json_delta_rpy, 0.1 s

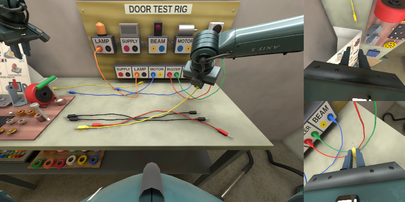R 501 -204 101, 48 -34 -81, -58 -81 0, 11. L 582 553 206, 14 55 -82, -98 17 -5, 24. Base. Head 0 40. Camera 114 0 335, 77 0 -64, 0 -100 0

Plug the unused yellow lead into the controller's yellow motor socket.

{"right": {"position": {"x": 15.8, "y": 0.2, "z": -0.2}, "rotation": {"roll": 0.0, "pitch": -0.1, "yaw": 3.9}, "grip": 0.00}, "left": {"position": {"x": 3.8, "y": 2.5, "z": -16.2}, "rotation": {"roll": -0.3, "pitch": -0.5, "yaw": 1.2}}}
